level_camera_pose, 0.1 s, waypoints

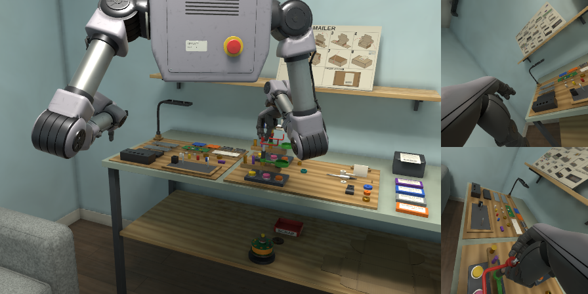R 182 412 1446, -8 99 -7, -44 2 90, 17, tips 15 30 124, 22 61 125, 5 62 125, -12 43 56, -28 40 51. L -377 347 1314, -6 86 50, 10 50 -86, 96, tips 15 12 123, 26 -105 124, 5 -106 125, -16 -106 122, -40 -102 103. Base. Camera 1377, 1 30 95, 100 -2 0
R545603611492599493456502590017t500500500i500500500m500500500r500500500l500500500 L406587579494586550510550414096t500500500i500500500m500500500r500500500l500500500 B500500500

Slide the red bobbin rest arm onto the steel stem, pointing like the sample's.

R545610611491599495459501591002t501513496i499493498m500494497 L406587579493586550509551414096
